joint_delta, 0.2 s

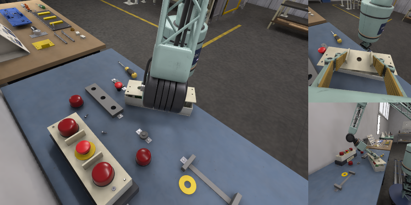R joints 60 53 103 -7 74 -4, 251 -476 120, -48 60 -64, 78 63 0, 105. Torso joints 226. Base. Camera 557 -882 569, -43 52 -74, 71 70 8

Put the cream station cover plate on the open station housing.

R517507500522492514489 B500500500
